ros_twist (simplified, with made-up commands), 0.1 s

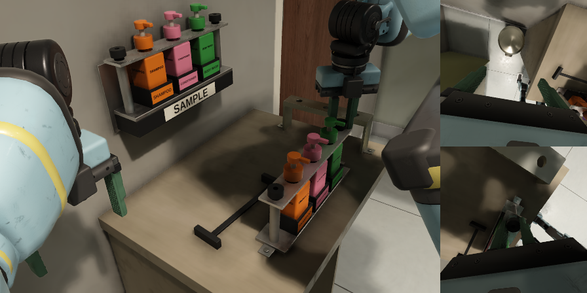R 388 -213 924, 0 0 -100, -77 -64 0, 25. L 518 322 978, 0 0 -100, 0 -100 0, 110. Base. Camera 162 465 1309, 54 -65 -54, -79 -61 -6

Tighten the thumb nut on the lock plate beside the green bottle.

right_twist: {linear: {x: 0.000, y: 0.000, z: 0.000}, angular: {x: 0.00, y: 0.00, z: -0.05}}
right_gripper: {position: 0.020}
left_twist: {linear: {x: 0.000, y: 0.000, z: 0.000}, angular: {x: 0.00, y: 0.00, z: 0.00}}
left_gripper: {position: 0.110}
cmd_vel: {linear: {x: 0.000, y: 0.000}, angular: {z: 0.00}}
